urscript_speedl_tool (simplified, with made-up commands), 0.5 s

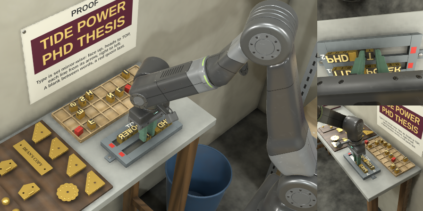R 57 1116 976, 0 100 0, -71 0 -70, 21. Camera 1149, 6 71 70, 100 -8 0

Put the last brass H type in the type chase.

speedl(in_tool([-0.014, 0.001, -0.038, 0.00, -0.02, 0.02]), a=5)
rq_move(206)
